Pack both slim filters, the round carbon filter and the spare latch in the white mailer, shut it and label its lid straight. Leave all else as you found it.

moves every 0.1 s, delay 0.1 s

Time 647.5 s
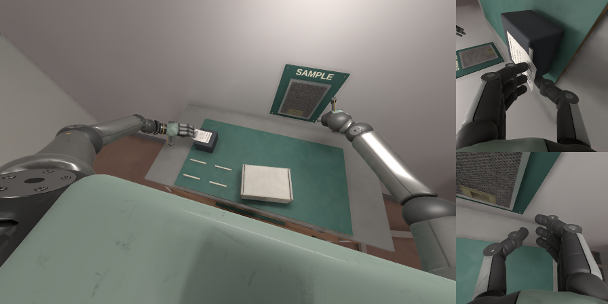C560 R629648388538561569590458487012t500485645i523514647m500514646r477514647e618597260 L444683389583552520445582515008t500511645i523486647m500486647r477486647e392592310 E516560

hold
Lt500498500i500503499m500504499
Lt500497500i500504499m500506499
Lt500495500i500506498m500509498
Lt500494499i500507497m500511496
Lt500493498i500507497m500512495
Lt500492496i500507496m500512494
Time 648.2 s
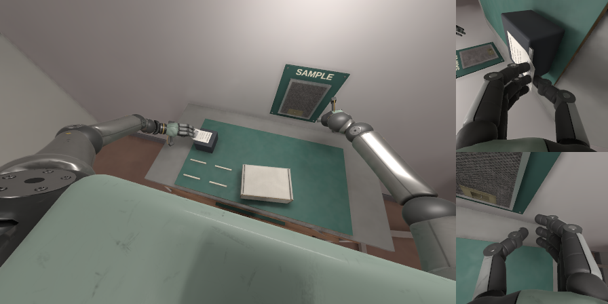C560 R629648388538561569590458487012t500485645i523514647m500514646r477514647e618597260 L444682389583552520445582515000t500509645i523488647m500492647r477489647e392592310 E516560

L501499499
L501494499
L500489499t500499499i500500501m500501499
L500485499t500499498i500498502m500501498
L500482499i500496503m500502498
L501478498i500498501m500503497
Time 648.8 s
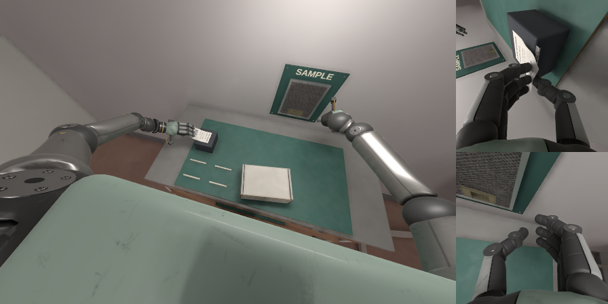C560 R629648388538561569590458487012t500485645i523514647m500514646r477514647e618597260 L444680389583552520445582515000t500508645i523491646m500493646r477489647e389590309 E516560

L503473497m500504498
L504470497i500501499m500505498
L504468498
L504465498
L503463498
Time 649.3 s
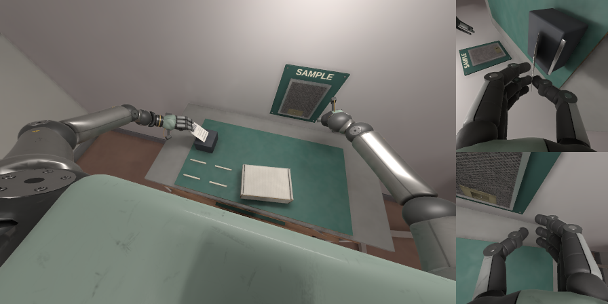C560 R629648388538561569590458487012t500485645i523514647m500514646r477514647e618597260 L445665388583552520444582515000t500508643i523489647m500493645r477489647e381582306 E516560

L502469498e491484497
L502478499e495487500
L502488499e499495501
hold
hold
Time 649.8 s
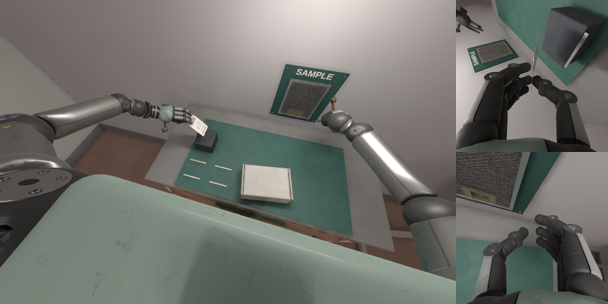C560 R629648388538561569590458487012t500485645i523514647m500514646r477514647e618597260 L446651388583553520444582515000t500509643i523489647m500494645r477489647e376575303 E516560

hold
B499499500
L500499498 B496494504
B490486510
B483476517
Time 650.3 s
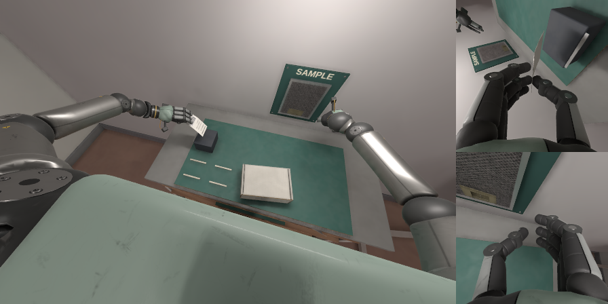C560 R629648388539561569590458487012t500485645i523514647m500514646r477514647e619597259 L447651388583552520445582515000t500509643i523489647m500494645r477489647e376575302 E516560

B476466522
B471458528
B467453532
B465449535
B465447536
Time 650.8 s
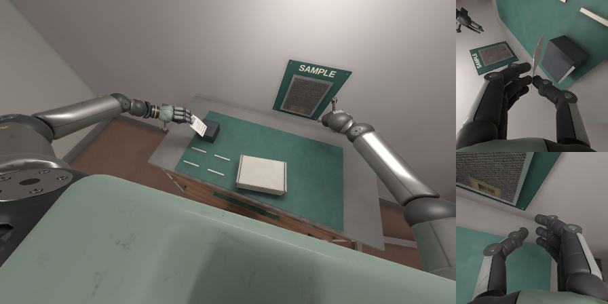C560 R630648388538561570590458487012t500485645i523514647m500514646r477514647e619597259 L447651388583552520445582516000t500509643i523489647m500494645r477489647e376574303 E516560

B465448535
B466451533
B469455531
B474461527
B479470521
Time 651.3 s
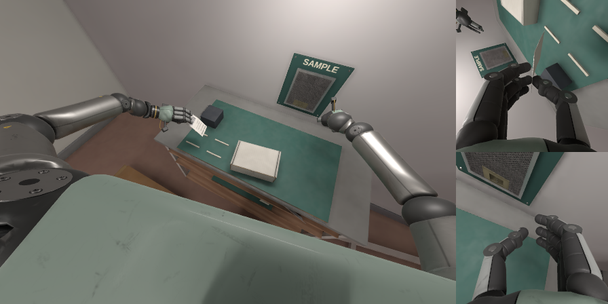C560 R629648389538561569590458487012t500485645i523514647m500514646r477514647e618597261 L446651388583552520445582516000t500509643i523489647m500494645r477489647e376575304 E516560

B485478515
B492489508
hold
hold
hold
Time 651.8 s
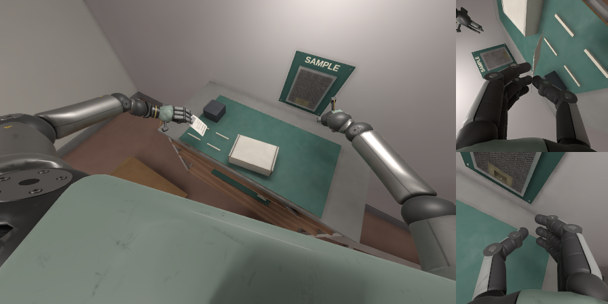C560 R629649389538561570590458487012t500485645i523514647m500514646r477514647e617597262 L446651389583552520444582516000t500509643i523489647m500494645r477489647e375575305 E516560

hold
hold
hold
hold
hold
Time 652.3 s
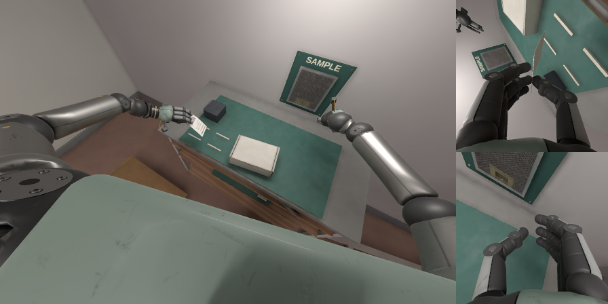C560 R629648388538561570590458487012t500485645i523514647m500514646r477514647e618597260 L446651388583552520445582516000t500509643i523489647m500494645r477489647e376575303 E516560

hold
hold
R493501495499498502500 L509499497500497501500
R484504492497495504500 L519499495499493502500
R474509488496492506500 L530498493498488503500
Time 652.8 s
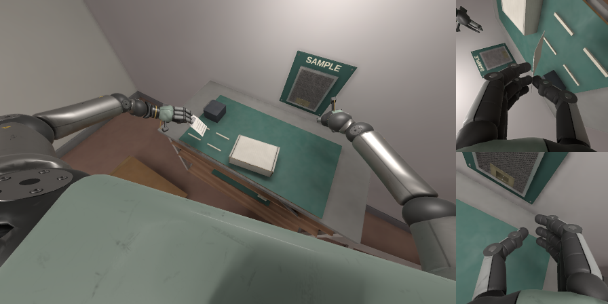C560 R629648388538561569590458487012t500485645i523514647m500514646r477514647e618597259 L447651388583552521444582515000t500509643i523489647m500494645r477489647e376575302 E516560

R466511486495490509500 L537498492498484503500
R462512485493489510500e497504499 L542498490498483503500
R459513484493488510500e497503501 L544498490498482502500
R459513484493488511500e496504501 L543498490499482502500
R459513484493488511500e494505503 L542499488499481503500
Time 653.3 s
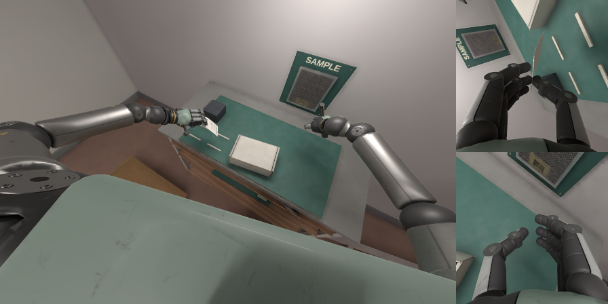C560 R608655381514573567596473509012t500485645i523514647m500514646r477514647e618600257 L467651385571558541439579494000t500509643i523489647m500494645r477489647e374577300 E516560

R459511484493488511500e494505504 L541498488499481502500
R459511483493487511500e493505505 L541499487499481502500
R459511482494487511500e493504505 L541500487499481502500
R459511483494488511500 L541499487500481501500
R460512483494488511500 L541499486500482501500
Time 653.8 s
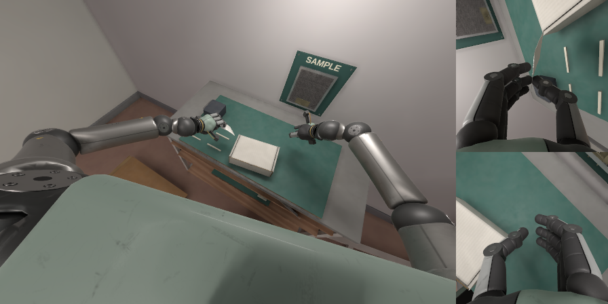C560 R587661373486580559595493532012t500485645i523514647m500514646r477514647e615603258 L487651380553561559441576473000t500509643i523489647m500494645r477489647e384589304 E516560

R462511483494488511500 L540499486500482501500e544532513
R463510483494488511500 L539500486501481501500e550528516
R466509484495489510500 L539501485501481501500e556519522
R474506488496492508500 L538503483501481501500
R483504491497495505500 L537504482503482501500
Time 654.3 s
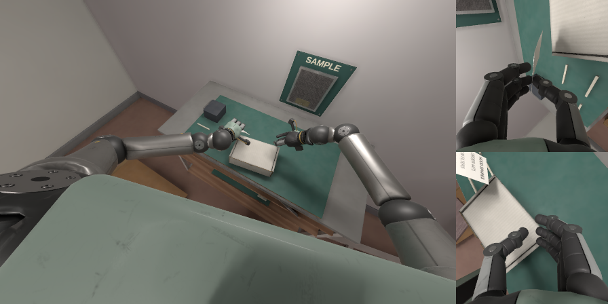C560 R563668363456579542583518553012t500484645i523514647m500514646r477514647e610606261 L511651372526562574455576453000t500509643i523489647m500494645r477489647e408605312 E516560

R492501495 L535506480504482501500
R497500498500499501500 L532507479505482500500
L530508477506483500500
L527508478506484500500
L520506481505488500500
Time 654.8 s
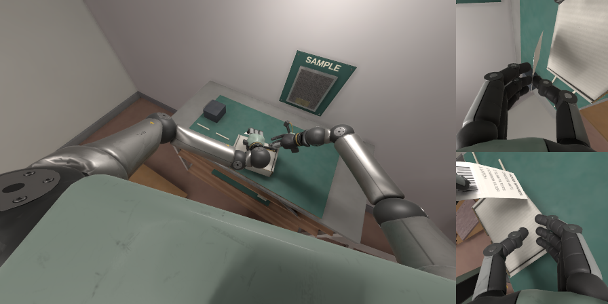C560 R558670361450578538579523556012t500485645i523514647m500514646r477514647e608607262 L530655362500555584472580447000t500509643i523489647m500494645r477489647e447597327 E516560

L512504487503492500500
L505502493501496500500
hold
hold
L499499500
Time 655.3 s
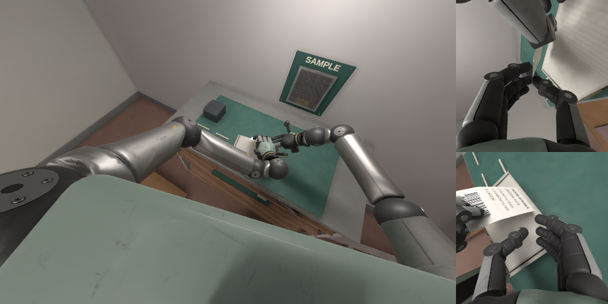C560 R558669361450578538579523556012t500485645i523514647m500514646r477514647e607607262 L536657357488551585479583448000t500509643i523489647m500494645r477489647e462598324 E516560

hold
hold
L498500499
L497500500
hold
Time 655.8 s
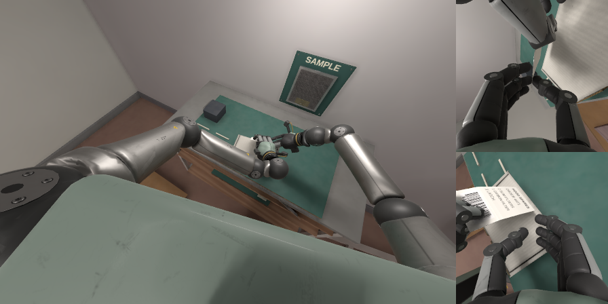C560 R558669361450578538579523556012t500485645i523514647m500514646r477514647e607607262 L536657357488551585479583448000t500509643i523489647m500494645r477489647e462598324 E516560

hold
hold
L499505499
L498512499
L497515498
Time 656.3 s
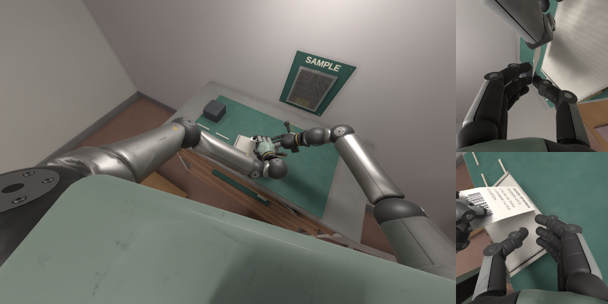C560 R559669361450578538579523556012t500485645i523514647m500514646r477514647e608607262 L536659357489551585479583448000t500509643i523489647m500494645r477489647e462598323 E516560

L497515496
L496514492499500500500
L495513490498500501500
L495512489498500501500
L495509491498500500500
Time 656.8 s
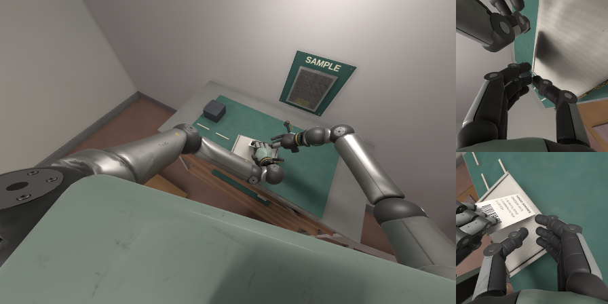C560 R558669361450578538579523556012t500485645i523514647m500514646r477514647e608607262 L534667354488552584478582446000t500509643i523489647m500494645r477489647e462602320 E516560

L497505494
hold
hold
hold
R491500502 L497502496499501501500
R483500505 L496506493498501501500
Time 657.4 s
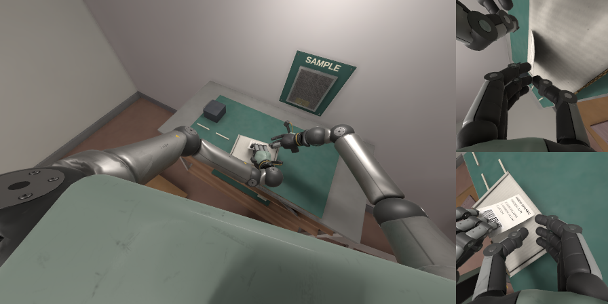C560 R559669361450578538579523556012t500485645i523514647m500514646r477514647e608607262 L534670352488553584478581445000t500509643i523489647m500494645r477489647e462604319 E516560

R477501507 L495508491497501501500
R474501508 L495507492497501501500
R473502509 L496508493497501501500
R473502509 L497510495498500501500
R474502509 L498511496498500501500
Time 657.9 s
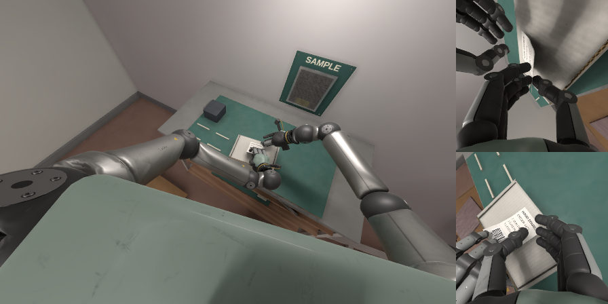C560 R549670365450578538579523556012t500485645i523514647m500514646r477514647e601609267 L532673349488557581475578442000t500509643i523489647m500494645r477489647e460607317 E516560

R477503508 L499509497498500501500
R482506506 L499505498
R488508503
R493508501
R497507500
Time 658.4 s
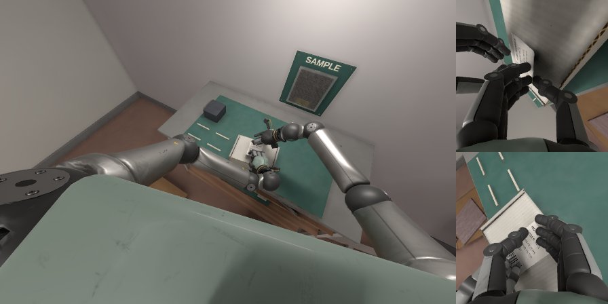C560 R537674370450578538579523556012t500485645i523514647m500514646r477514647e594610272 L532678348487559580474576440000t500509643i523489647m500494645r477489647e460610315 E516560

R498506499
R499505499
hold
hold
Rr500501500
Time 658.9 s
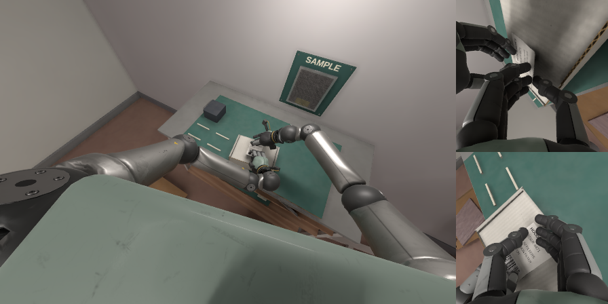C560 R536677370450578538580523556012t500485645i523514647m500514646r477513646e592611272 L532678348487559580474576440000t500509643i523489647m500494645r477489647e460609315 E516560

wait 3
R498500499r500502500
Rr500502501
Rr500502501
hold
hold
R499501499
R499502498e500497503
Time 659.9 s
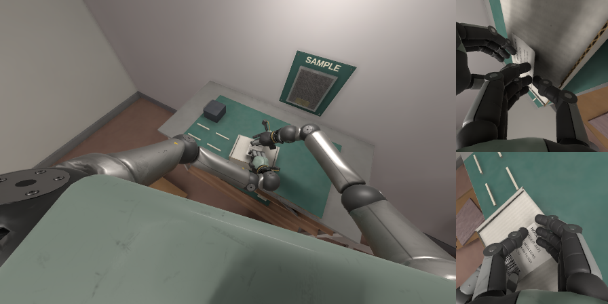C560 R536677370450578538580523556012t500484645i523514647m500514646r477514646e592611272 L532678348487559580474576440000t500509643i523489647m500494645r477489647e460610315 E516560

R499502498e500497503
Re499499503
Rr500503502
hold
Lt500499501i500495500m500491501r500495500
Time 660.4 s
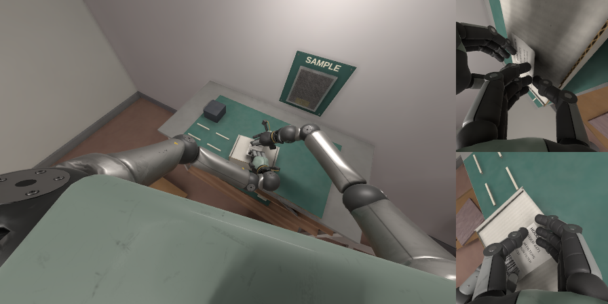C560 R536677370450578538580523556012t500484645i523514647m500514646r477513646e593610273 L532678348487559580474576440000t500509643i523489647m500494645r477489647e460610315 E516560

Lt500498502m500493499
Rr500504502
Lt500498502m500491501
Li500499500m500494502
Rr500505502 Lt500501500
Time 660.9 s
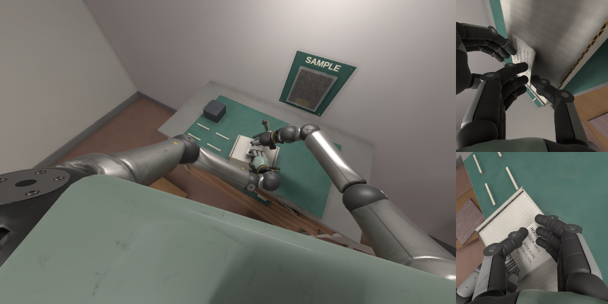C560 R536677370450578538580523556012t500484645i523514647m500514646r477513646e593610273 L532678348487559580474576440004t500506645i523484647m500484645r477484647e460610315 E516560

Lt500503499
Lt500505497
Lt500506496
Lt500505496
Rr500506502 Lt500502497
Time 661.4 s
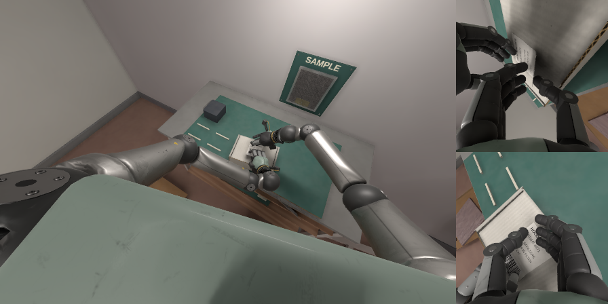C560 R536677370450578538580523556012t500484645i523514647m500514646r477513646e593610273 L532678348487559580474576440012t500511643i523484647m500482646r477484647e460610315 E516560

L499499498t500497499
R498502498500500500500 Lt500495499
hold
R499503498r500506502 L498498496
R499504499r500506502 L497498493
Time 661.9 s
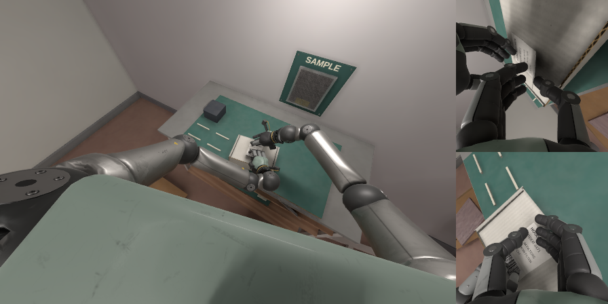C560 R536677370451578538580523556012t500484645i523514647m500514646r477513646e593610272 L532678348487559580474576440012t500511642i523484647m500482646r477484647e460610315 E516560

R499504499r500507503 L496499491
Rr500510504 L496499491
L495498491
Rr500513505 L496498491
Rr500514505 L497498491
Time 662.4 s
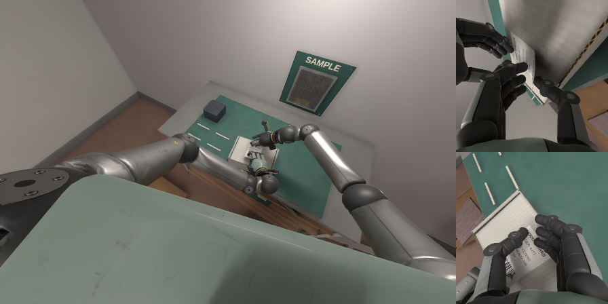C560 R536678370450578538579523556012t500484645i523514647m500514646r477509644e592610273 L530679345487559580474576440012t500511643i523484647m500482646r477484647e460609316 E516560

Rr500515505 L496498490
Rr500517506 L495496488
Rr500515505 L495494487
Rr500516505 L494494488t500498499
Rr500516505 L495495490t500498499
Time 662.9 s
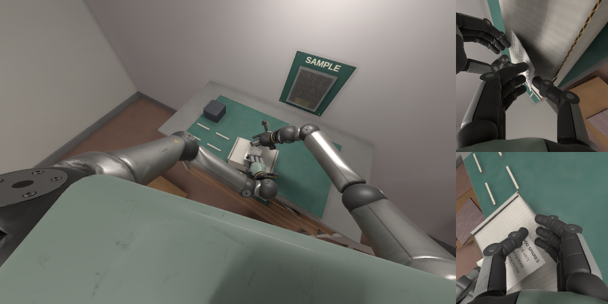C560 R536678370450578538579523556012t500484645i523514647m500514646r477511645e593610273 L528677339487559580474576440010t500509641i523484647m500482646r477484647e460608317 E516560

Rr500517505 L496497494
Rr500518505 L499499498499500500500t500498499
hold
Rr500519505 Lt500498499
Rr500520505 L499499500t500498499
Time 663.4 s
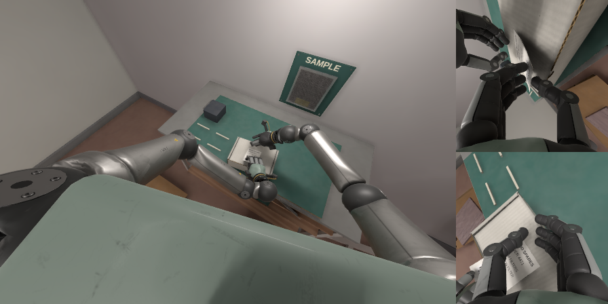C560 R536678370450578538579523556012t500484645i523514647m500514646r477511645e592610273 L527676337488560579474575439008t500507641i523484647m500482646r477484647e460607318 E516560

hold
Rr500520505 Lt500498499
Rr500520506
Rr500521506 Lt500507504i500505500m500507501r500505500
Lt500503505
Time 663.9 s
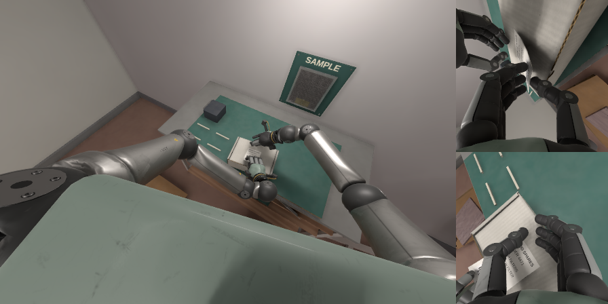C560 R536678370450578538579523556012t500484645i523514647m500514646r477512646e592610273 L527676337487560579474575439006t500505640i523484647m500482646r477484647e460607318 E516560

Rr500522505 Lt500500505i500504500m500508500
Rr500522505 Lt500495503m500508499
Lt500494502
R501504500 Lm500504499
Rr500523505 Lt500498500m500507497
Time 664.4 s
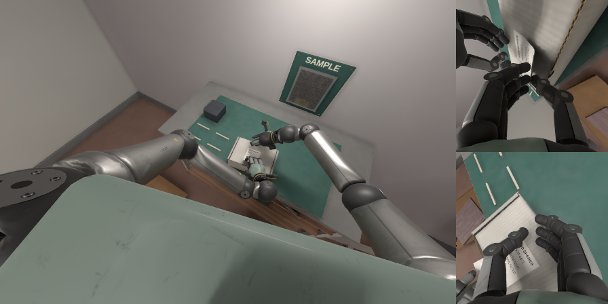C560 R535677371450578538579523556012t500484645i523514647m500514646r477513646e593610273 L527676337487560579474575439000t500506646i523489647m500490647r477489647e460607318 E516560

Lt500501498m500511495
Lt500503495m500513494
Lt500506495m500514493
Lt500506495m500513493
Rr500523505 Lt500502495
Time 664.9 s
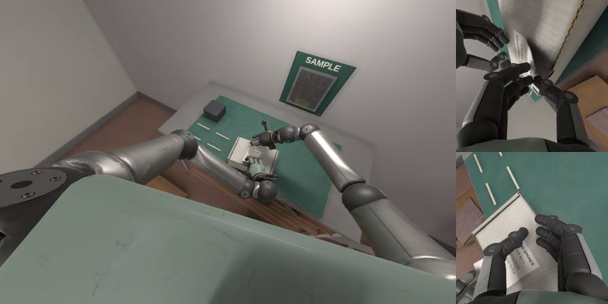C560 R535677370450578538579523556012t500484645i523514647m500514646r477513646e593610273 L527676338487560579474575439000t500512643i523489647m500496644r477489647e460607318 E516560

hold
R501504500 Lm500491504
R501499500 L500498500m500487505
R502494499r500523506 L500497501m500486506
R504492494500501500500r500519504 L502497505m500495502
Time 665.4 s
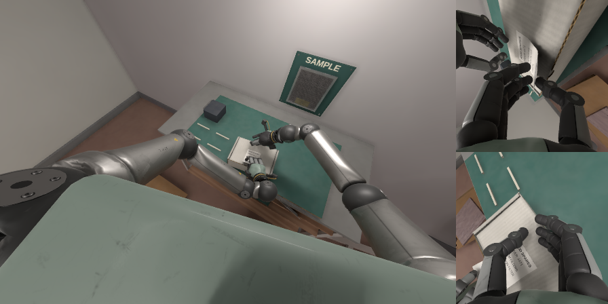C560 R535677370450578538579523556012t500484645i523514647m500514646r477518648e593610273 L527676337487560579474575439003t500514640i523489647m500494645r477489647e460607318 E516560

R506493488500502500500r500511502 L504498509500501500500m500503499
R508495484501502500500r500503500 L505502510m500506498
R507497484r500487497 L504505510
R506501486r500482496 L503506507m500503499
R504502491r500483496 L502506504
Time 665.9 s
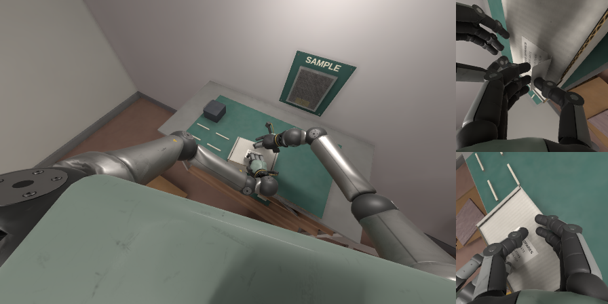C560 R539674364452578539581523554012t500484645i523514647m500514646r477531651e598612266 L529676342488560579474575439003t500512639i523489647m500492646r477489647e459608317 E516560

R502501495 L501505502t500501501m500506498
R500500499 Lm500511495
Rr500498499 Lm500514494
Lm500515494
hold
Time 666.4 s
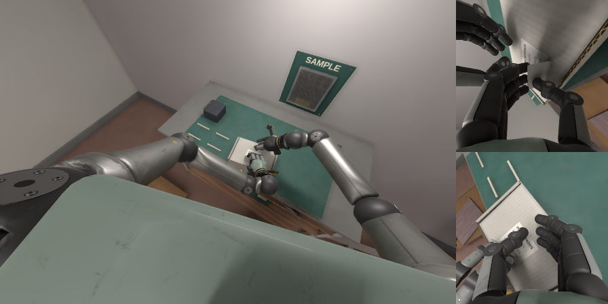C560 R540675362451578539581523554012t500484645i523514647m500514646r477515647e599613264 L530678343488560579473575439005t500510637i523489647m500488648r477489647e459609316 E516560

hold
L498500497
L497498494
L496498491
L495498490m500509496
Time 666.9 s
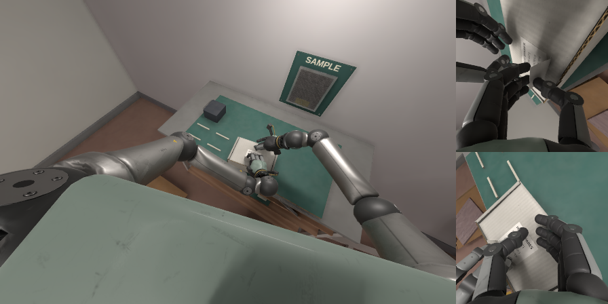C560 R540675362451578539581523554012t500484645i523514647m500514646r477514646e599612264 L529677342488560579473575439000t500511638i523489647m500494646r477489647e459608317 E516560

L494498490m500504498
L494498490t500499500m499503499
Lm499502499
Lm499502499
Lm499502499
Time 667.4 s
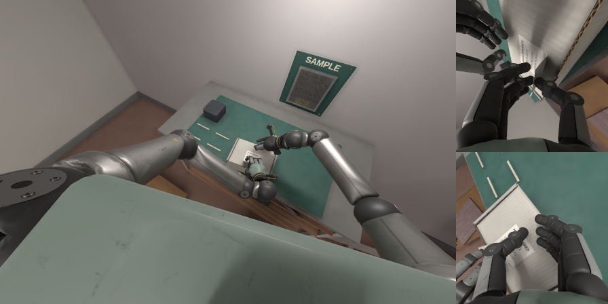C560 R540675362451578539581523554012t500484645i523514647m500514646r477514646e599612264 L527677337488560579474575440000t500513639i523489647m500498644r477489647e459607318 E516560

L499499499
hold
R499503498
R499506498500501500500
R499508498
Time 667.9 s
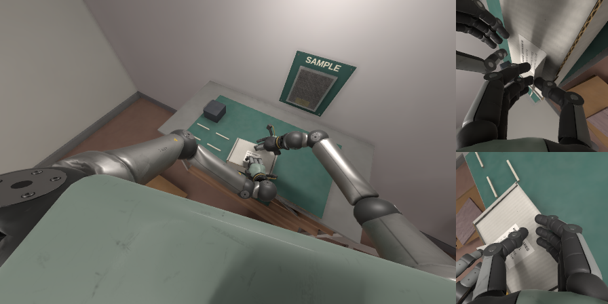C560 R540676362451578539581523554012t500484645i523514647m500514646r477514646e599613264 L527677337488560579474575439000t500512639i523489647m500497645r477489647e459607318 E516560

R499507498 L499499499
R499504498 L499497498
L499495497
L498493497
Rr500502502 L498493497
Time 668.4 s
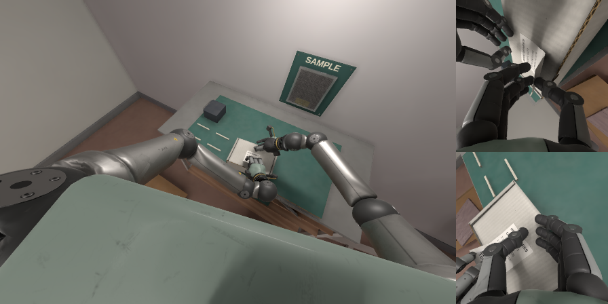C560 R540678362452578540581523554012t500484645i523514647m500514646r477513645e599613263 L527675337488560579474575440000t500512639i523489647m500497644r477489647e459606318 E516560

L499493498
L499493499
Rr500503502
hold
Rr500504502
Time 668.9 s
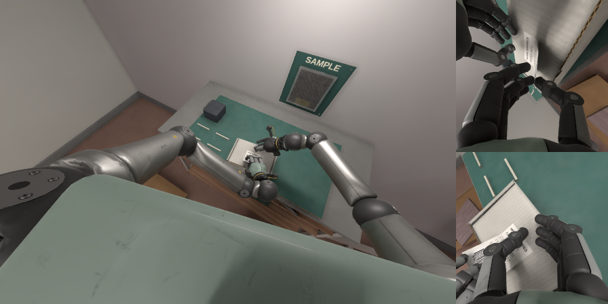C560 R540678362452578540581523554012t500484645i523514647m500514646r477512646e598613263 L527673337488560579474575440000t500513640i523489647m500497645r477489647e459605320 E516560

Rr500505503
hold
L499495499
R498504498r500506503 L499491500
L500489501
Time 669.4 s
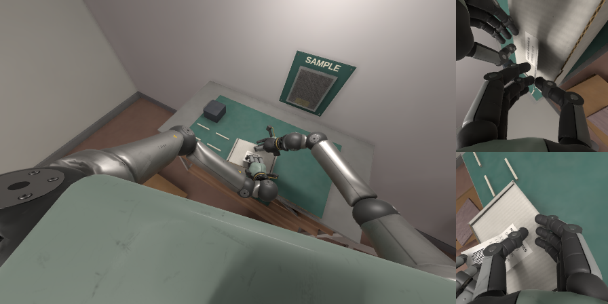C560 R540678362452578540581523554012t500484645i523514647m500514646r477510646e598613263 L527671337488560579474575440000t500513640i523489647m500497645r477489647e459604320 E516560

Rr500510503 L500488500
Rr500512504 L500486500
Rr500513504 L500487502
Rr500514504 L500493502
Rr500514504
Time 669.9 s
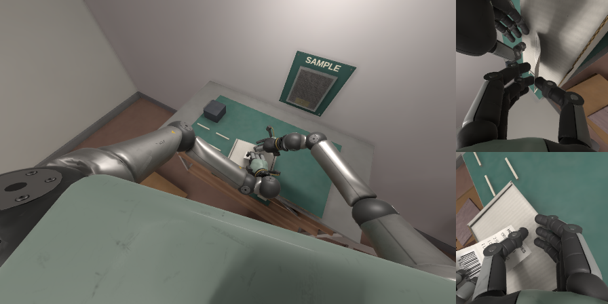C560 R540678362452578540581523554012t500484645i523514647m500514646r477509645e598613264 L528666338488560579474575440000t500513640i523489647m500498644r477489647e459602323 E516560

Rr500515504 L499499500
Rr500516505
R500501499r500517505 Lm500502499
R502495499r500517505 L500494500
R505489498r500517505 L501488502501500500500
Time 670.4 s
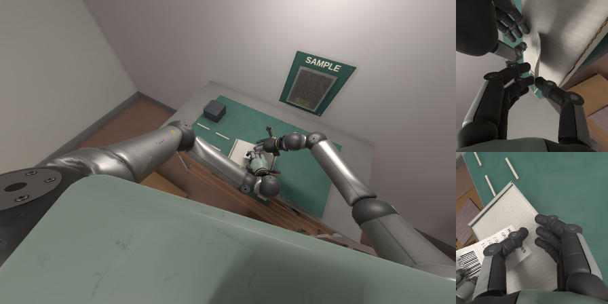C560 R540677362452578540581523554012t500484645i523514647m500514646r477513646e598613264 L527665338488560579474575440000t500513640i523489647m500498644r477489647e458601323 E516560

R512486493500499500500 L502486506502500499500
R519485489r500496499 L503488509503500498500
R524486485500499500500r500489497 L504492514506501497500
R524489485500499500500r500489497 L504497517508501497500
R520493488500499500500r500493498e515492492 L503506515506500498500
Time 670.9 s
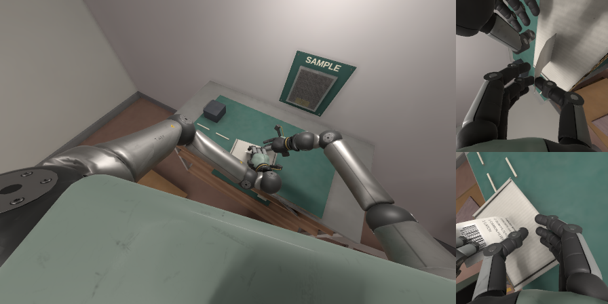C560 R548671357451578539581523554012t500484645i523514647m500514646r477521649e605611259 L529660342490556582475579444000t500513640i523489647m500498644r477489647e459597325 E516560

R514495492500499500500 L502513510503500498500
R507497496500499500500 L499516502
L497516495499501500500
L496515492498501501500
L496513493498500501500
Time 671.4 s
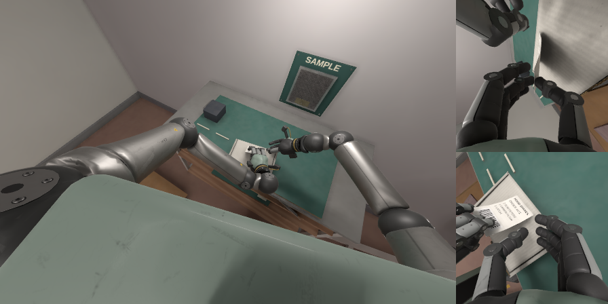C560 R554669354451578538580523556012t500484645i523514647m500514646r477515647e610609255 L530667346492552585476582448000t500513640i523489647m500498644r477489647e460599323 E516560

R499499499 L497507495
hold
hold
hold
hold
